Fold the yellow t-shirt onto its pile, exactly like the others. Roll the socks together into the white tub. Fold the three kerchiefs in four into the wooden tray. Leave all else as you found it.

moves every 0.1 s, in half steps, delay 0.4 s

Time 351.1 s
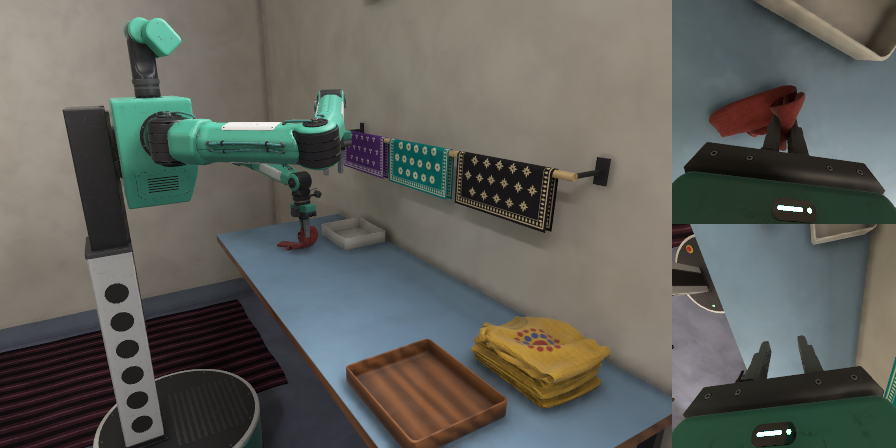C518 R499574599500600500589499546040e490537508 L471647663508599491563488423011e395573727

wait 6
L506508493492500492500
L513518489483498485500
L511520488480496482500
L508514494478494482500
L503512497476494479500
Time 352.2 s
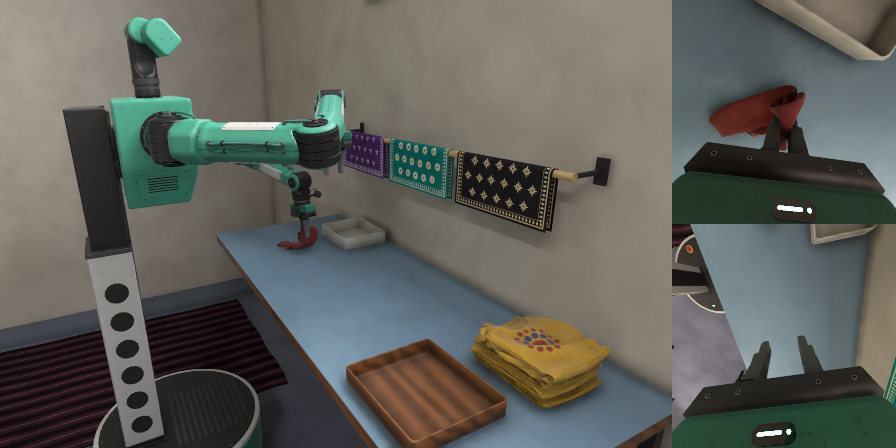C518 R499574599500600500589499546040e490537508 L471647663508599491563488423011e396572727

L499508498475494477500
L496506499475492475500
L498506500475492475500
L498506500475492475500e449522512
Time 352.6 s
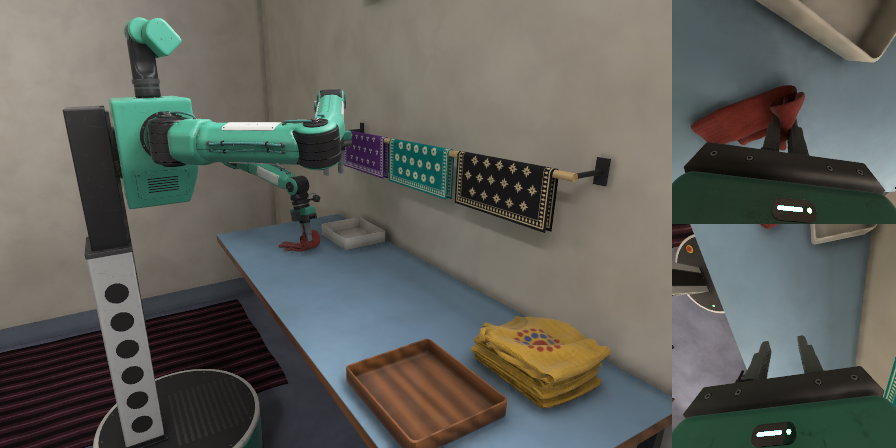C518 R499574599500600500589499546040e490537508 L473651661519596478563471428011e390578728

L498504500476492473500
L498502500475492475500
L496502499473492475500
L498500500473492475500
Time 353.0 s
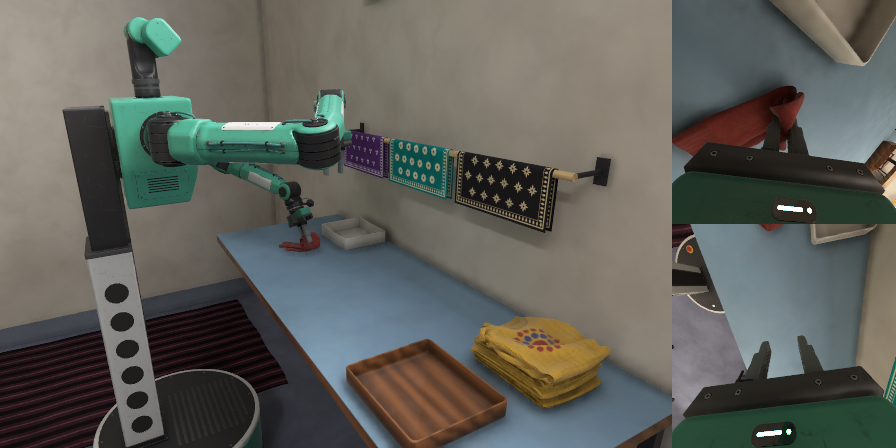C518 R499574599500600500589499546040e490537508 L473653661533588465560452436011e378583732

L498502501477492476500
L500498500486494484500
L498498500495498495497
L499496498498500500497
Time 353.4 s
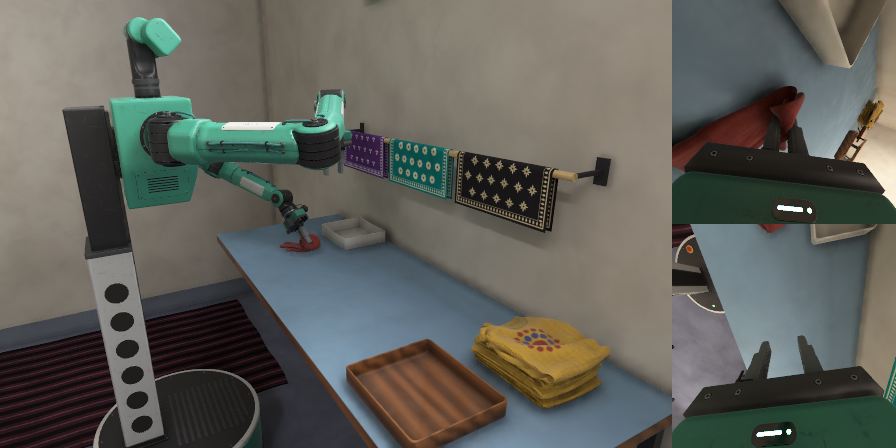C518 R499574599500600500589499546040e490537508 L473654661550573453553432450011e367588733

L499498498500500500497
L499498498500500498497
L499498498500500498497
L496498499500500500497
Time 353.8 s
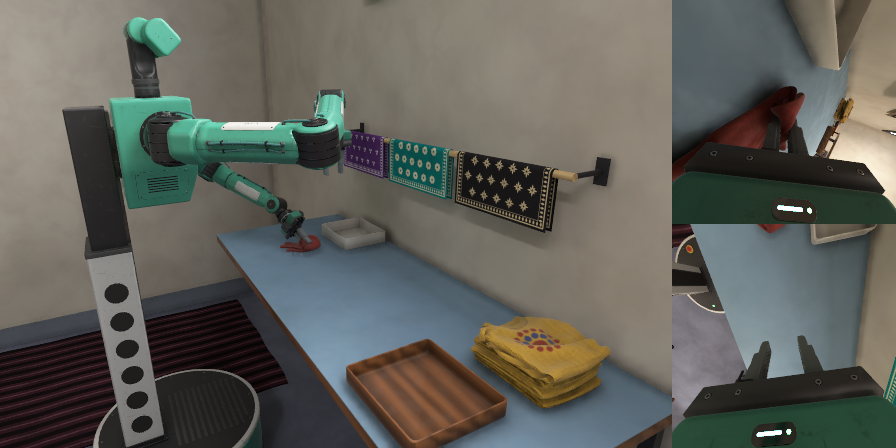C518 R499574599500600500589499546040e490537508 L473654661561559447544419462010e362591733

L496498499500500500497
L499498498500500500497
L499498498498500500497
L498496500498500500497
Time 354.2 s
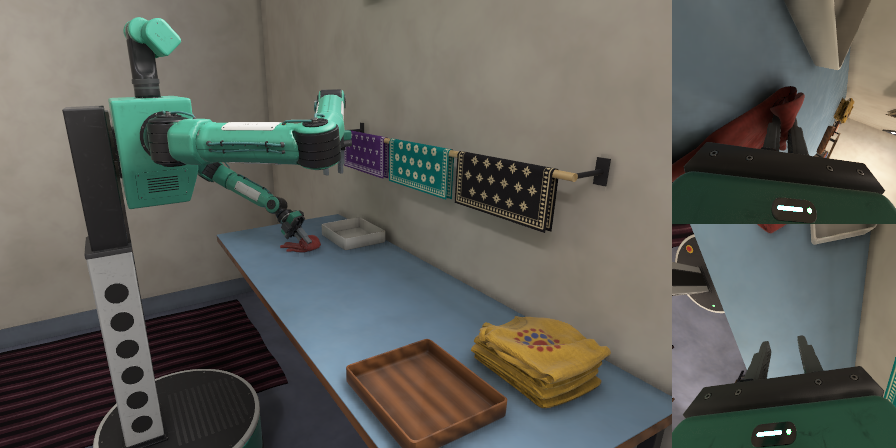C518 R499574599500600500589499546040e490537508 L473654661561559447544419462010e362591733

hold
L499498498500500500497
L499498498500500500497
L499498498500500498497
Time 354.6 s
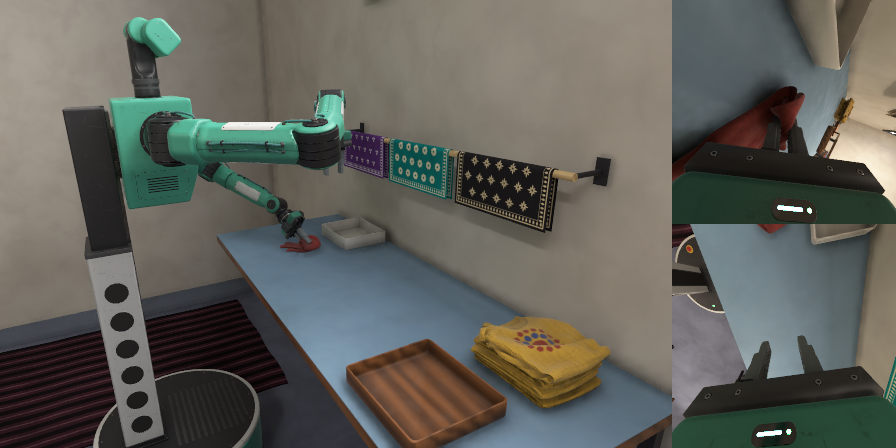C518 R499574599500600500589499546040e490537508 L473654661561559447544419462010e362591733

L498496500500500498510
L496494501500500500507
L496492501500500500507
L496492501
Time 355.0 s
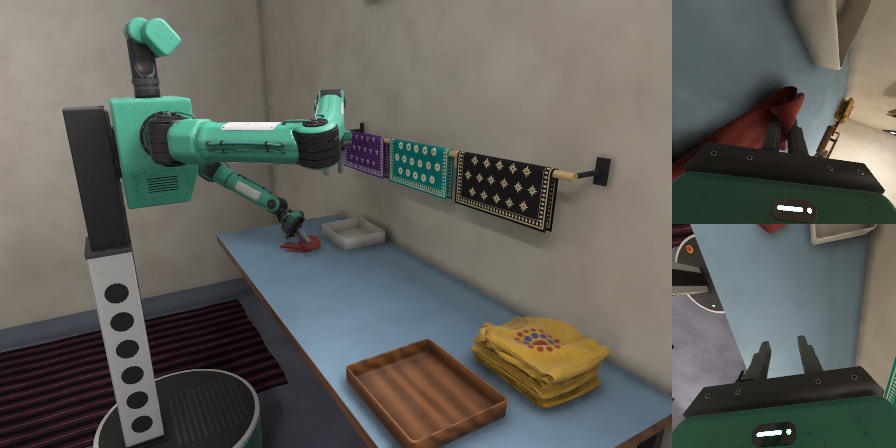C518 R499574599500600500589499546040e490537508 L473654661561559447545419462010e362591733

L496490501500500500515
L496490501
L493490502
L488490507
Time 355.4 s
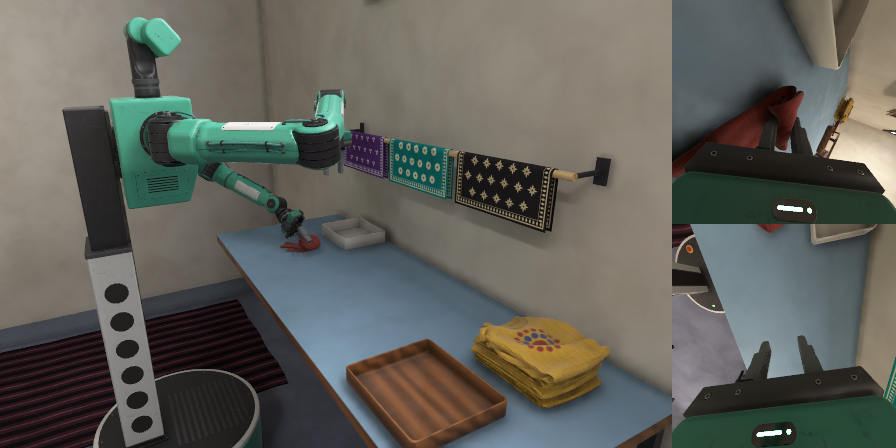C518 R499574599500600500589499546040e490537508 L473654662561559447544419462019e362591734

L480490513500500500504
L478490515e486484515
L477490517
L479490517
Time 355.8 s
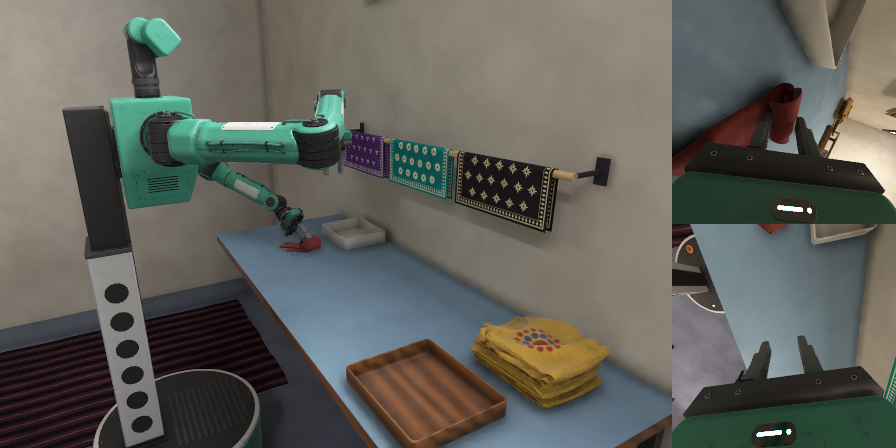C518 R499574599500600500589499546040e490537508 L472652662561559447544419462034e361590734

L478490515500500500504
L478490515
L480490515
L487492509
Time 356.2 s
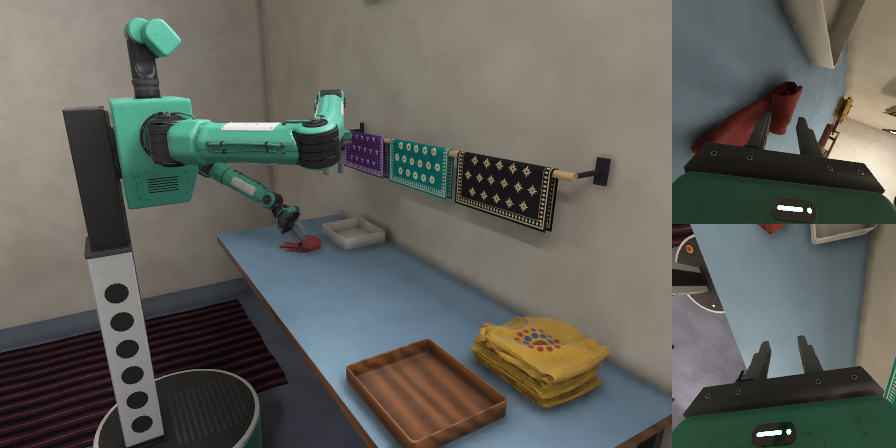C518 R499574599500600500589499546040e490537508 L469650665561559447544419461038e357587737

hold
hold
hold
hold
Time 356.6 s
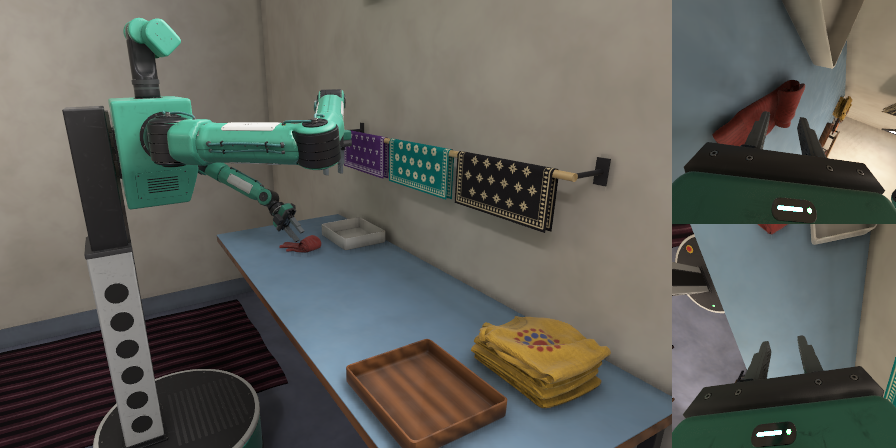C518 R499574599500600500589499546040e490537508 L464648669561559447544419461042e353585739

hold
L497498497
hold
L499498498
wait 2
L493488496506496510505
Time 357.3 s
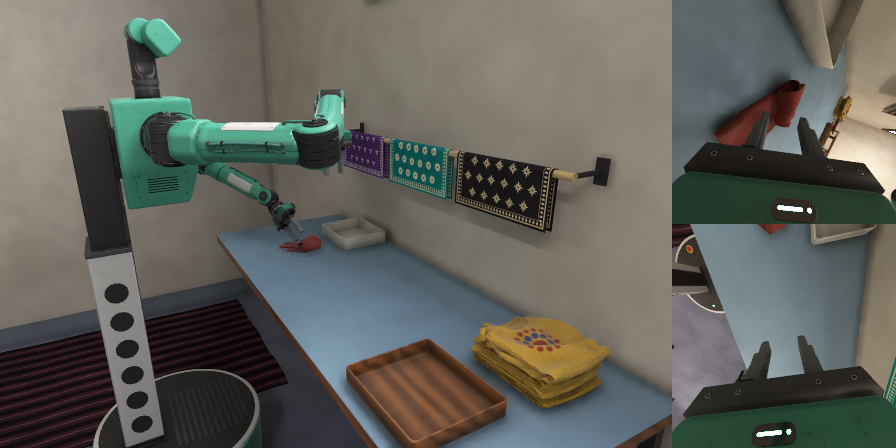C518 R499574599500600500589499546040e490537508 L464648669561559447544419461042e352584740

L489480493514492518510
L489476493517488523500
L493478496517488523505
L494480499517488523500
L494484499517488523505
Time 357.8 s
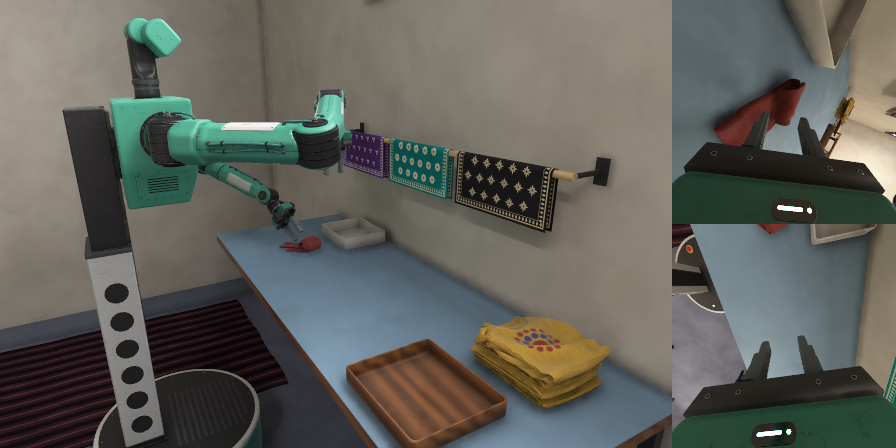C518 R499574599500600500589500546040e490537508 L463647669559563449549422460052e352584740

L495490497517488523500e545490493
L497492497518490525505
L499496498516490527500
L501498496513488528504
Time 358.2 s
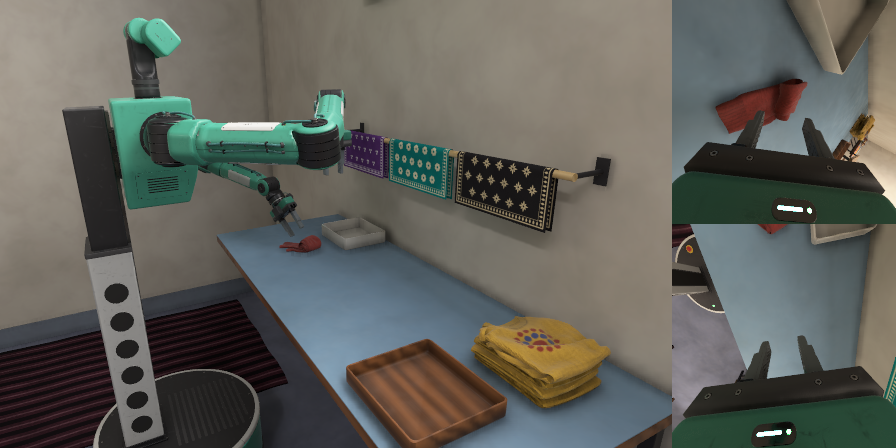C518 R499574599500600500589499546040e490537508 L462643669551578463564437457062e356583740

L503498495513488528500
L506498493515488531505
L506500491515486531500
L509502490513486530504
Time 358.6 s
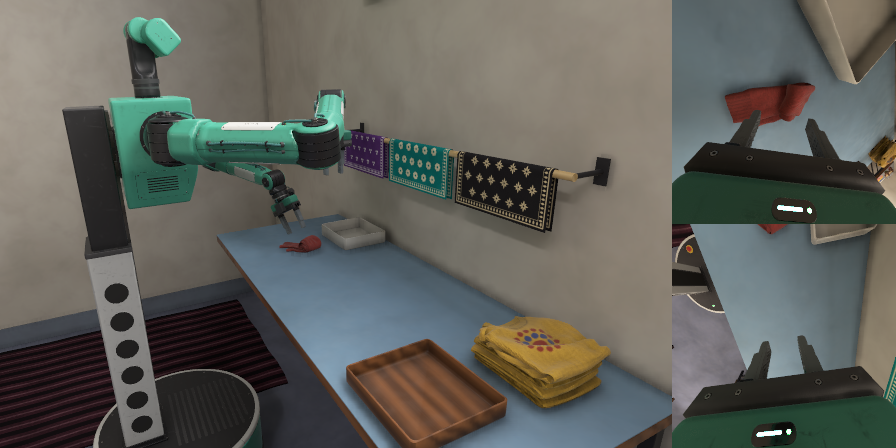C518 R499574599500600500589499546040e490537508 L462642668538589477578455456071e366581738

L509502490513488528500
L513502491513488528505
L513504489515488529500
L513504489513488528500
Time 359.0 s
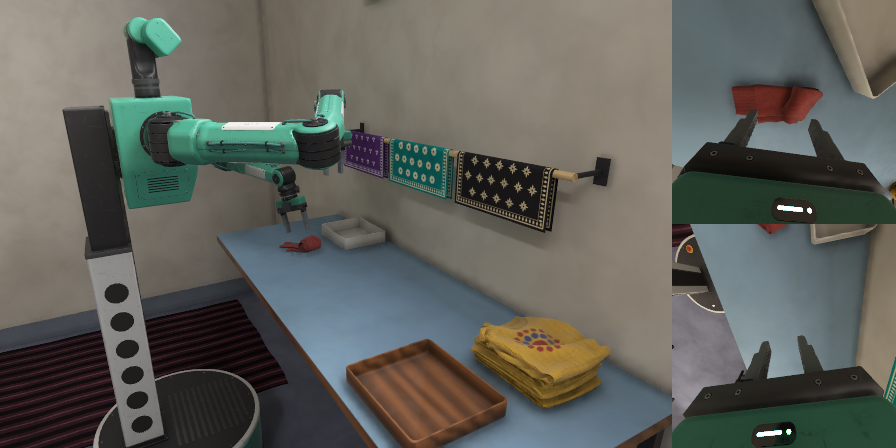C518 R499574599500600500589499546040e490537508 L463642667519597489590478461080e379580733

L508502492508492518500
hold
hold
hold
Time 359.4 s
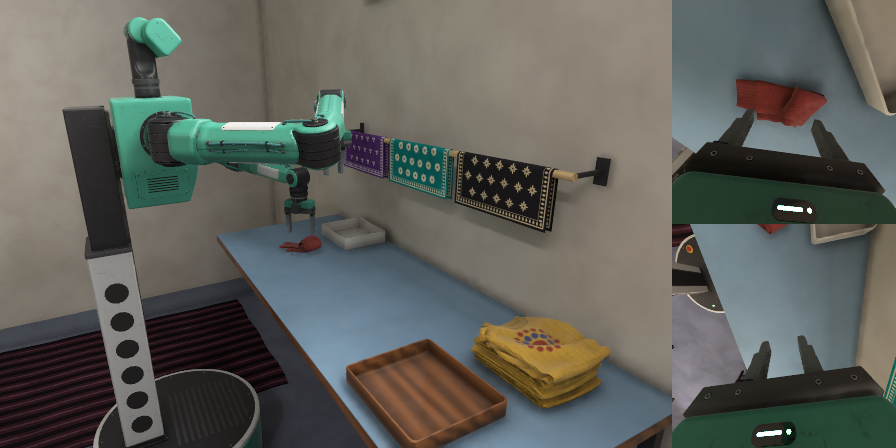C518 R499574599500600500589499546040e490537508 L466643665499600500595501469085e393579725

hold
hold
L515522500500506498497
L527542501500512498495e521508476
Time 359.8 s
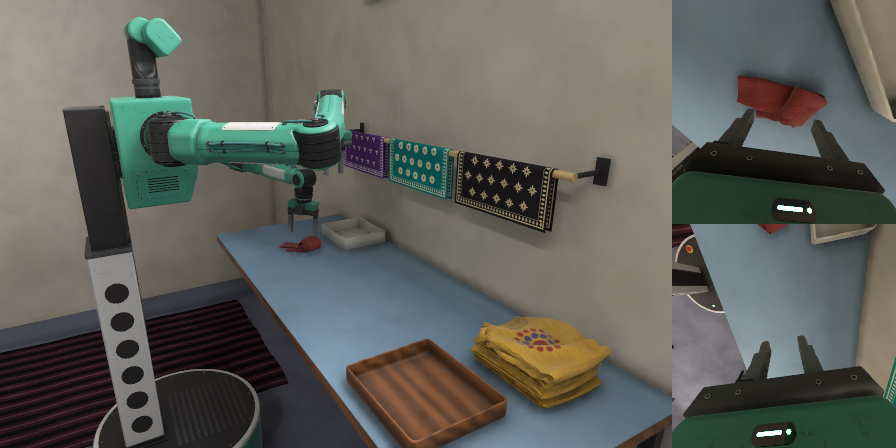C518 R499574599500600500589499546040e490537508 L467643664493600502595507471085e398579721

L527548501500514500500
L520538501500514500500
L508530500
L500524500
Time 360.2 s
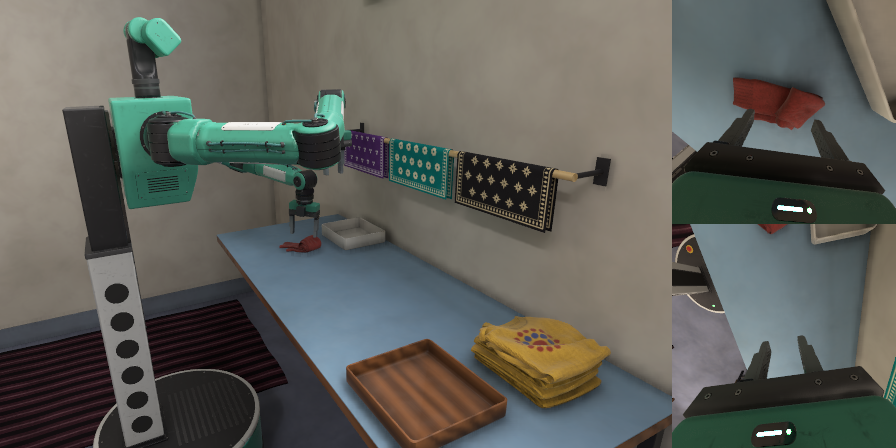C518 R499574599500600500589499546040e490537508 L468645664494600502595507470085e398580720

L496520501500500498500
L496518501
L498512500
L498508501500500500490
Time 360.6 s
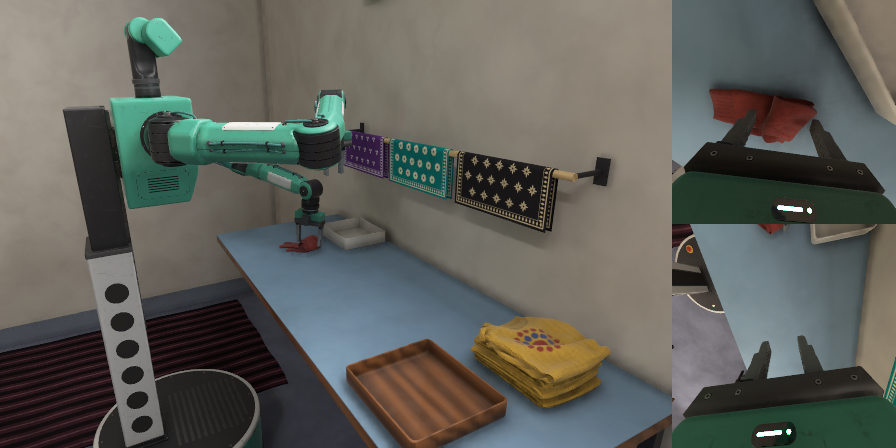C518 R499574599500600500589499546040e490537508 L473655664493600503592507461080e402582716

L495504503
L491500504500500498487
L486498505
L486498505498500500490
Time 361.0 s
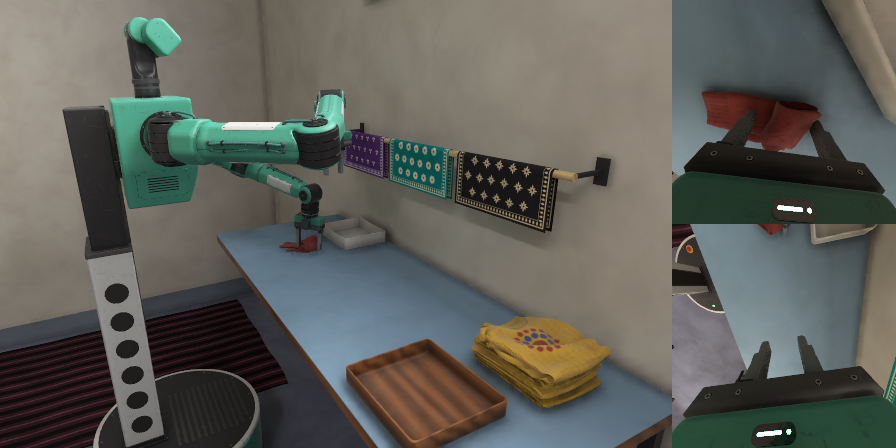C518 R499574599500600500589499546040e490537508 L473658664493600503592507461080e401584715

L486498505
L487498503500500500490
L486498505
L486498505500500498490
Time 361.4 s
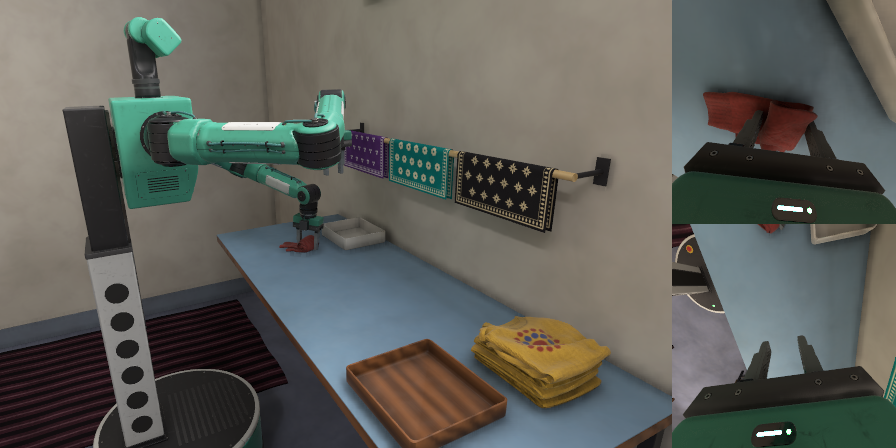C518 R499574599500600500589499546040e490537508 L471659665494600503592507461052e400584716

L486498505
L486498505498500500490
L488500505
L488500505500500500490
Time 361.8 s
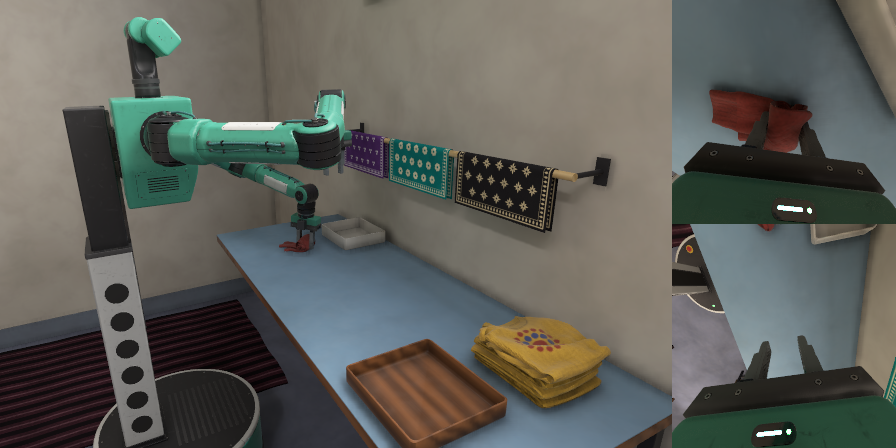C518 R499574599500600500589499546040e490537508 L469659665494600503592507461041e398584718

L486498505
L486498505
hold
L496500501
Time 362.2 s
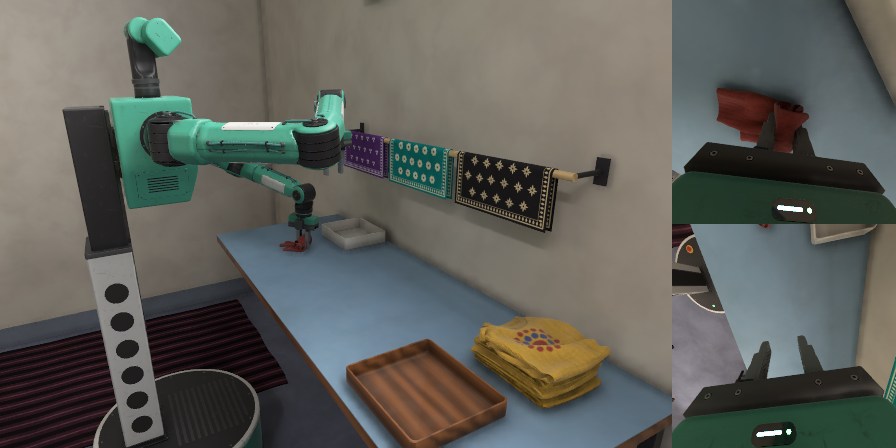C518 R499574599500600500589499546040e490537508 L467659666495600502592506461016e396585720

L498500500500500500490
hold
L498498500498500500495
hold
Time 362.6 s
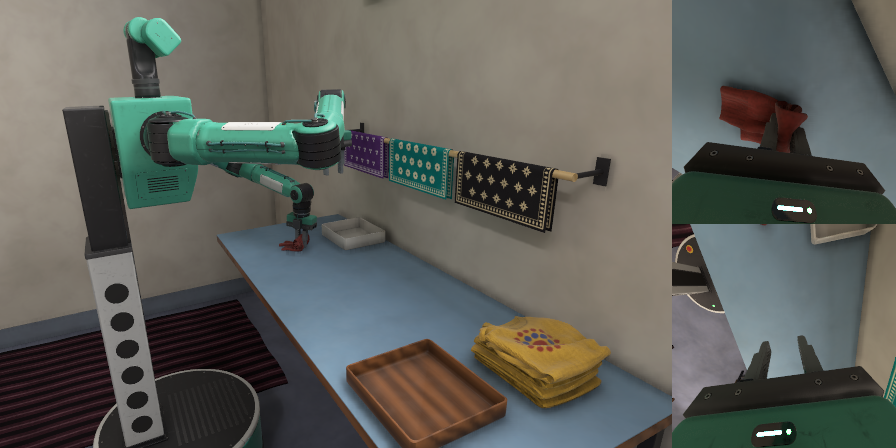C518 R499574599500600500589499546040e490537508 L465658667495600502592506461016e394584721

hold
L498500501500502498504
hold
L498500500500500500500
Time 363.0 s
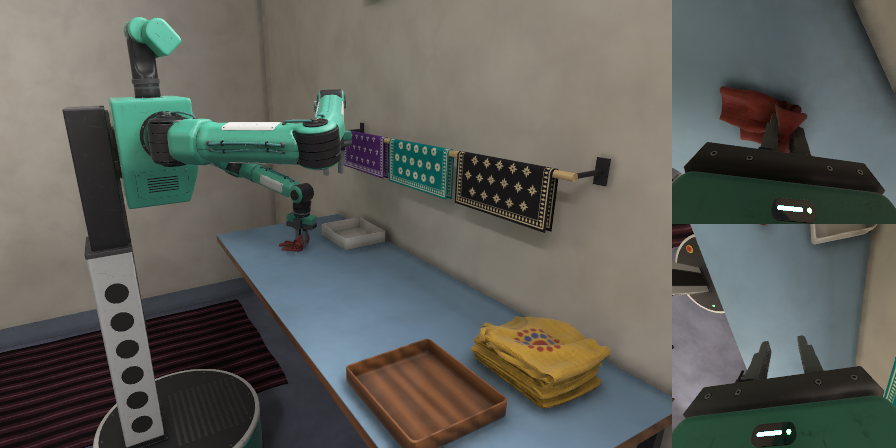C518 R499574599500600500589499546040e490537508 L465658667495600502592505462014e394585721

hold
hold
hold
hold
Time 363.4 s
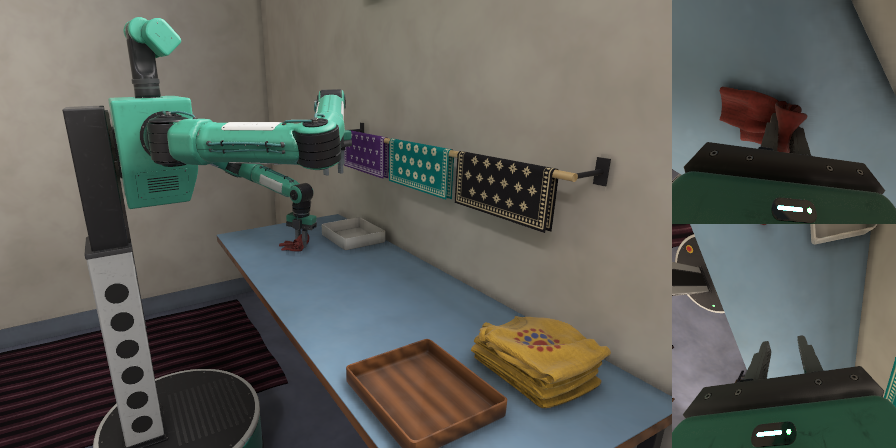C518 R499574599500600500589499546040e490537508 L465658667496600502592505461014e394585721

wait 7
L496496501498500493500e493494511
L496494501496498484500
L496494501492498482500
L496494499490498481500
L498494501492500482500
L498494501492500482500
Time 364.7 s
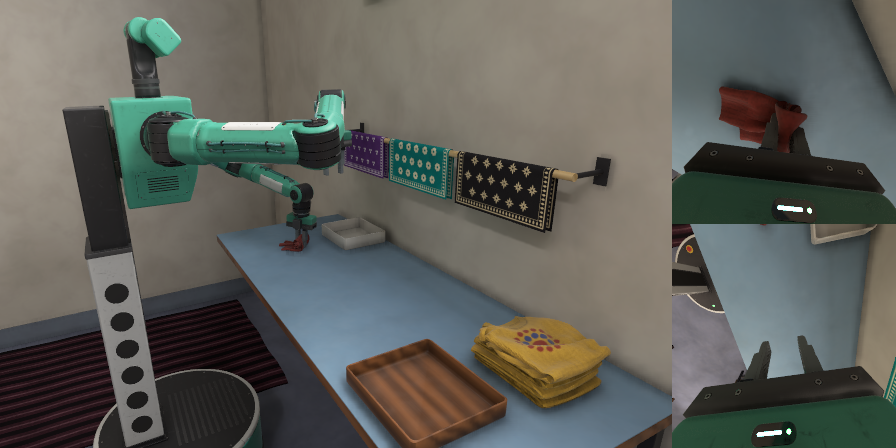C518 R499574599500600500589499546040e490537508 L465658667497600501592503461014e393584722

L496494499492498482500
L496492499493498480500
L496494499493498480500
L496496501490498481500
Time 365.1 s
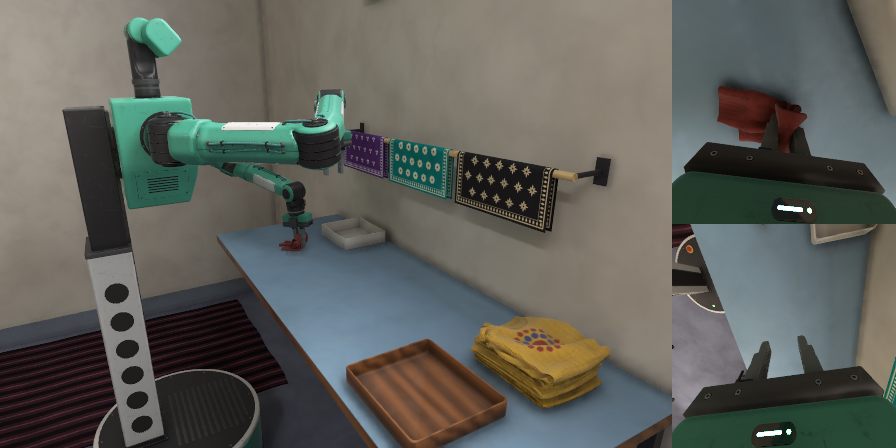C518 R499574599500600500589499546040e490537508 L465657667509600496592491463014e387585726

L496496501490498481500
L496494501491500479500
L496494501490498473500
L494494500488498468500
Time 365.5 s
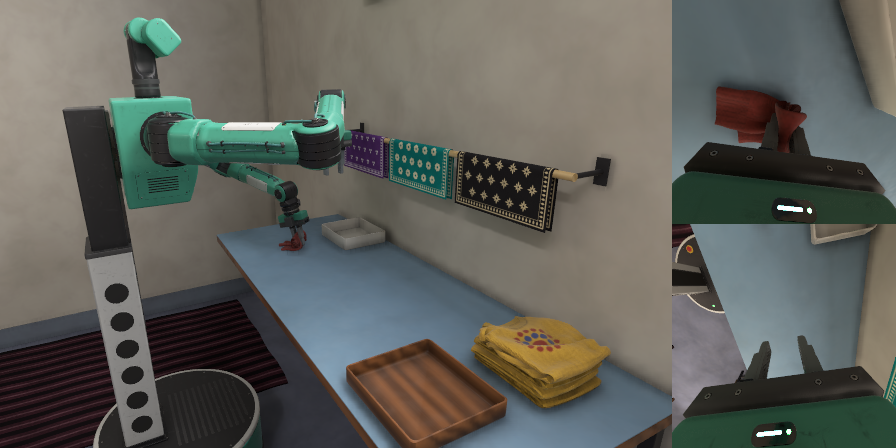C518 R499574599500600500589499546040e490537508 L465656667522597492590476464014e379586730

L494494500487498464500
L494494500487498464500e436516508
L492494500487498464500
L494494500487498464500
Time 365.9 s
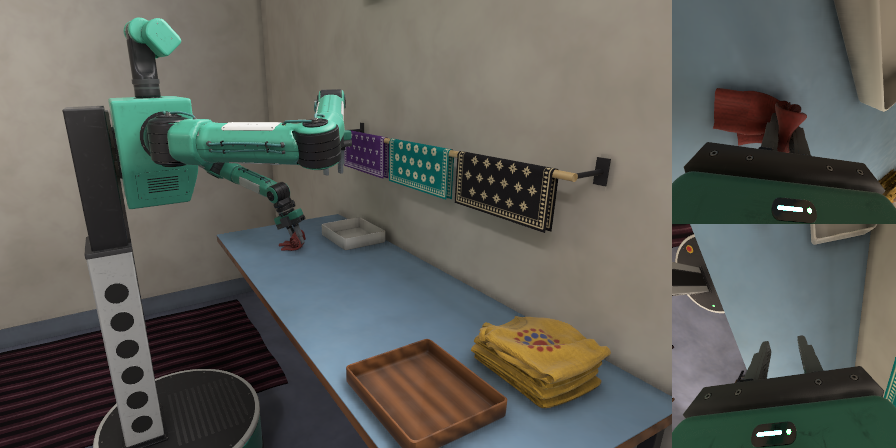C518 R499574599500600500589500546040e490537508 L464656668539591485585459468014e370588733

L492496500487498464500
L491496502486498465500
L494498500491498477500
hold
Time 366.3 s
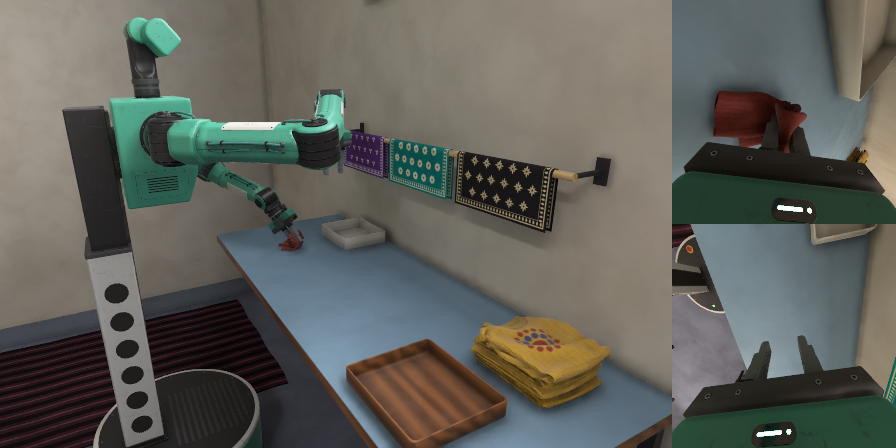C518 R499574599500600500589499546040e490537508 L463655668561576478572436474014e356592734

hold
hold
L498498500
hold
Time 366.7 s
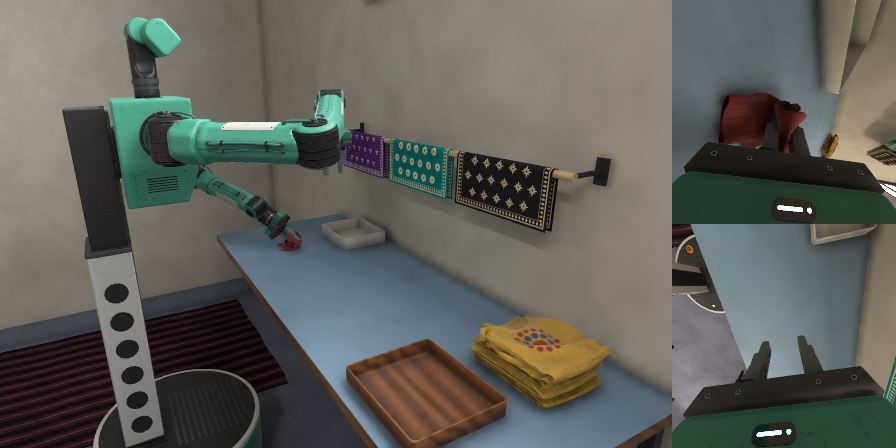C518 R499574599500600500589499546040e490537508 L462654669576559473556420481014e343598731

hold
hold
hold
hold
L496494499500500498510
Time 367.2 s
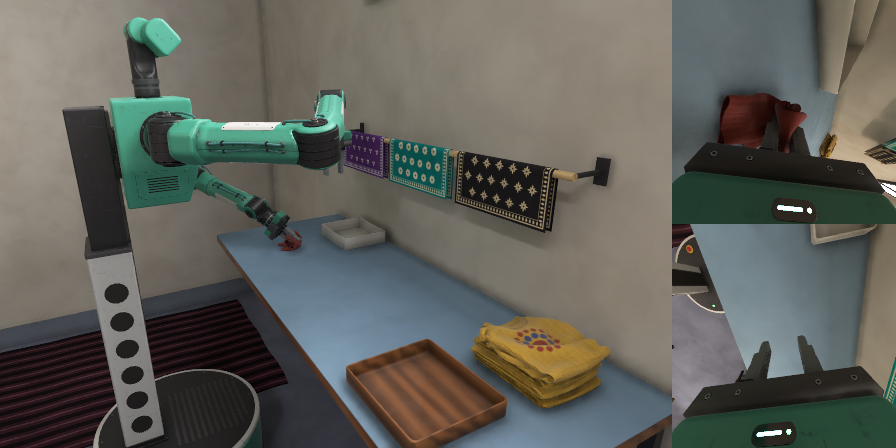C518 R499574599500600500589499546040e490537509 L462654669576559474556419481014e343598731

L496492501500500498515
L494492500
L494492500500500500508
L494492500
L493490502
L487490503
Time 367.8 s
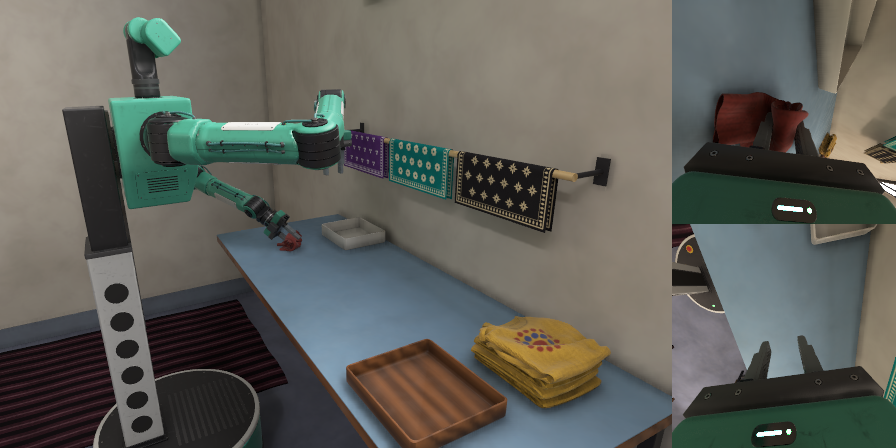C518 R499574599500600500589499546040e490537509 L462653669577559474555419481029e342598731

L478488505500500500505e491484512
L473490508
L473488510
L473488508
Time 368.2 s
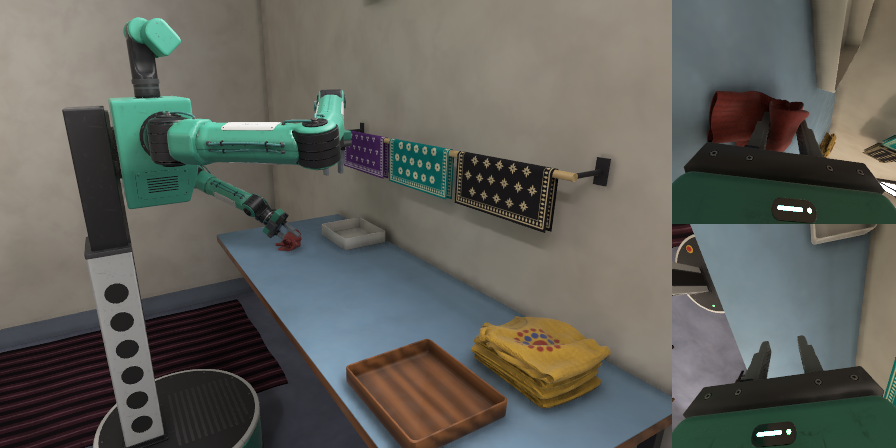C518 R499574599500600500589499546040e490537508 L461652669577559474556419481037e341597732

L473488508500500500504
L473488508
L475490508
L485494502
